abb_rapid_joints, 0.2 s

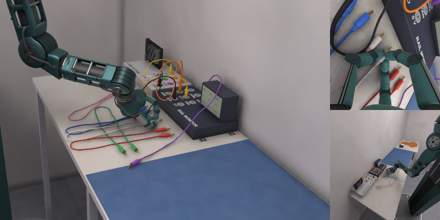R joints 65 5 80 39 -95 2, 373 -287 16, 68 -26 -69, 2 -93 36, 7, tips 0 -13 151, 8 5 150, -12 7 152. Torso joints 779. Base. Camera -589 -1072 677, 71 54 -45, 63 -77 6
MoveAbsJ [64.8,5.4,80.3,39.3,-95.2,2.0], vmax, fine, tool0;
g_MoveTo 7.5;
Set_thumb [0.0,-12.6,151.5];
Set_index [7.9,4.6,149.8];
Set_middle [-12.4,7.2,152.0];
Set_torso [779.0];
Set_base [0.0,0.0,0.0];

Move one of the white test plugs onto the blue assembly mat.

MoveAbsJ [64.8,5.0,82.4,39.3,-96.8,3.3], vmax, fine, tool0;
g_MoveTo 0.0;
Set_thumb [0.0,-10.9,151.3];
Set_index [8.1,4.4,150.2];
Set_middle [-9.0,5.5,150.6];
